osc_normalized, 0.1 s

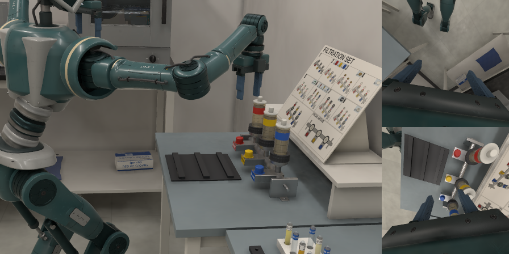R 408 -509 1021, 1 0 -100, 99 -13 1, 60. L 308 185 1120, 0 0 -100, 0 100 0, 110. Base. Camera -724 -1324 1391, 69 64 -33, 69 -72 5

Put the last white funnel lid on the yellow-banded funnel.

[-0.040, 0.030, -0.005, 0.003, 0.001, 0.075, -0.09, 0.000, 0.000, 0.000, 0.000, 0.000, 0.000, -1.00, 0.000, 0.000, 0.000]
